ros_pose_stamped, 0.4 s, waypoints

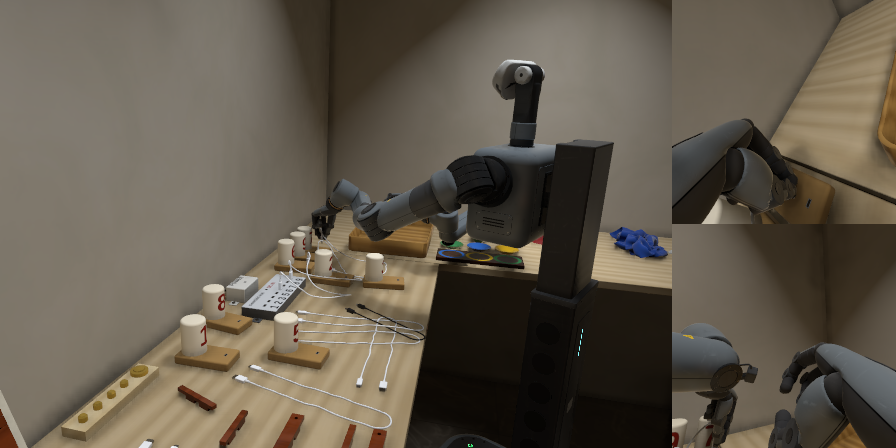R 531 -87 184, 80 37 -47, 59 -41 69, 9, tips 17 29 107, 26 64 109, 6 44 75, -13 40 67. L 737 12 76, 8 3 -100, -98 16 -8, 0, tips 16 -40 123, 24 -48 124, 6 -55 125, -14 -42 56. Base. Camera -449 1367 607, 62 -74 -26, -76 -65 3
right_pose: {position: {x: 0.5310, y: -0.0867, z: 0.1842}, orientation: {x: 0.673, y: 0.529, z: 0.503, w: 0.120}}
right_gripper: {position: 0.0087}
right_thumb: {thumb_x: 0.0175, thumb_y: 0.0288, thumb_z: 0.1072}
right_index: {index_x: 0.0255, index_y: 0.0644, index_z: 0.1088}
right_middle: {middle_x: 0.0056, middle_y: 0.0436, middle_z: 0.0746}
right_ring: {ring_x: -0.0131, ring_y: 0.0399, ring_z: 0.0667}
left_pose: {position: {x: 0.7372, y: 0.0123, z: 0.0757}, orientation: {x: -0.647, y: 0.762, z: -0.014, w: 0.041}}
left_gripper: {position: 0.0000}
left_thumb: {thumb_x: 0.0164, thumb_y: -0.0398, thumb_z: 0.1235}
left_index: {index_x: 0.0236, index_y: -0.0480, index_z: 0.1241}
left_middle: {middle_x: 0.0056, middle_y: -0.0548, middle_z: 0.1248}
left_ring: {ring_x: -0.0135, ring_y: -0.0423, ring_z: 0.0565}
base: {forward: 0.0000, left: 0.0000, turn_left: 0.000}

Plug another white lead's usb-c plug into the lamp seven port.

right_pose: {position: {x: 0.5308, y: -0.0866, z: 0.1844}, orientation: {x: 0.673, y: 0.529, z: 0.503, w: 0.120}}
right_gripper: {position: 0.0088}
right_thumb: {thumb_x: 0.0173, thumb_y: 0.0287, thumb_z: 0.1072}
right_index: {index_x: 0.0258, index_y: 0.0646, index_z: 0.1089}
right_middle: {middle_x: 0.0056, middle_y: 0.0438, middle_z: 0.0743}
right_ring: {ring_x: -0.0133, ring_y: 0.0400, ring_z: 0.0660}
left_pose: {position: {x: 0.7365, y: 0.0117, z: 0.0705}, orientation: {x: -0.647, y: 0.761, z: -0.017, w: 0.041}}
left_thumb: {thumb_x: 0.0209, thumb_y: -0.0700, thumb_z: 0.1079}
left_index: {index_x: 0.0227, index_y: -0.0324, index_z: 0.1165}
left_middle: {middle_x: 0.0056, middle_y: -0.0389, middle_z: 0.1160}
left_ring: {ring_x: -0.0133, ring_y: -0.0415, ring_z: 0.0569}
